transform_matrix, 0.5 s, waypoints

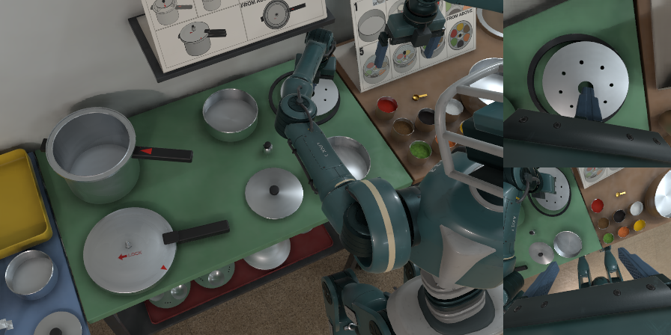R 416 6 365, 0 0 -100, 0 -100 0, 110. L 630 127 44, 8 -2 -100, -36 -93 -1, 0. Base. Camera -332 556 1307, 50 -13 -86, -25 -97 0
right matrix: 1.000 0.000 0.000 0.416 0.000 -1.000 0.000 0.006 0.000 0.000 -1.000 0.365; gripper: 0.110
left matrix: 0.929 -0.362 0.080 0.630 -0.361 -0.932 -0.018 0.127 0.081 -0.012 -0.997 0.044; gripper: 0.000
base: 0.000 0.000 0.000

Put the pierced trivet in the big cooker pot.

left matrix: 0.928 -0.362 0.086 0.631 -0.360 -0.932 -0.031 0.129 0.092 -0.002 -0.996 0.018; gripper: 0.012
